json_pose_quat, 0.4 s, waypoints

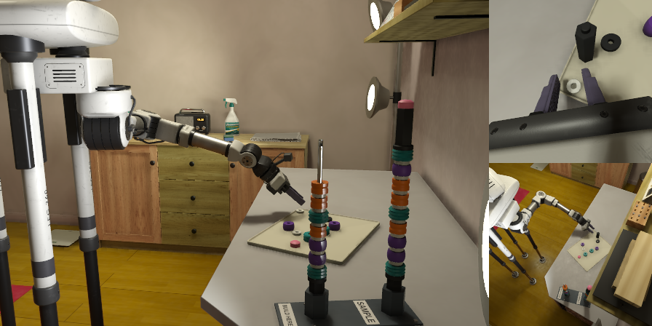R 774 321 54, 74 1 -67, 2 -100 0, 35. Base. Camera 583 -1172 499, 0 98 -21, 100 -1 -1
{"arm": {"position": [0.774, 0.321, 0.054], "rotation": [0.002, -0.915, -0.009, -0.404], "gripper": 0.035}, "base": [0.000, 0.000, 0.000]}

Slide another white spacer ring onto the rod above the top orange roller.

{"arm": {"position": [0.774, 0.321, 0.025], "rotation": [0.001, -0.915, -0.009, -0.403]}}
